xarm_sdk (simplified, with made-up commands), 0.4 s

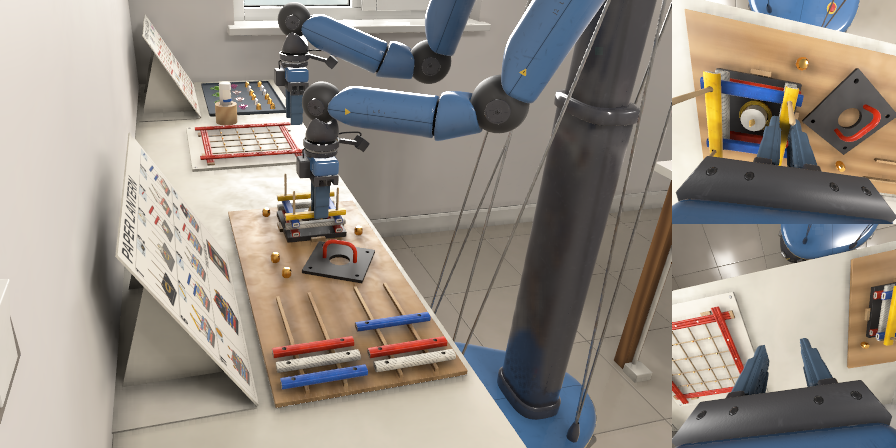R 451 -343 169, 1 0 -100, 0 100 0, 45. L 461 -26 72, 0 0 -100, -1 100 0, 15. Base. Camera 721 1027 611, -24 -85 -47, -97 25 3
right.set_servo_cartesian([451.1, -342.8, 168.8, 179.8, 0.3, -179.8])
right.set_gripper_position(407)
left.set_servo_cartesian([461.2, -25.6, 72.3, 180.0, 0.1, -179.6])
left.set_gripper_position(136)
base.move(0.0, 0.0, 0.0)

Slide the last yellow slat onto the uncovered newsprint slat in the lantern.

right.set_servo_cartesian([451.2, -342.6, 168.9, 179.8, 0.3, -179.8])
left.set_servo_cartesian([460.5, -25.3, 72.4, 180.0, 0.1, -179.2])
left.set_gripper_position(228)
base.move(0.1, -0.1, 0.0)
